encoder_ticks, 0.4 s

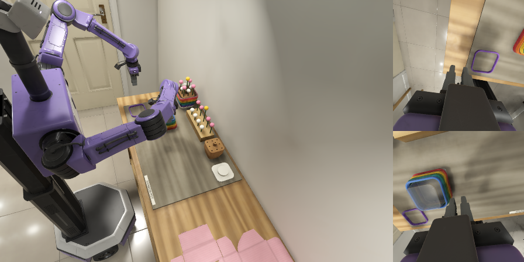R joints 106 8 65 75 -44 -86 91, 542 6 140, 1 0 -100, -11 -99 0, 14. L joints 151 42 5 107 -35 -62 30, 473 374 148, 0 0 -100, -9 -100 0, 18. Torso joints 755. Base. Camera 184 -753 989, 40 54 -74, 87 -48 12
3249,2140,2784,2898,1553,1070,3087,14,3762,2522,2101,3260,1652,1348,2389,18,755,0,0,2048

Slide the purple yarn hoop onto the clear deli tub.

3345,2404,2743,3190,1508,1084,3094,14,3602,2439,2134,3316,1527,1566,2500,18,755,0,0,2048
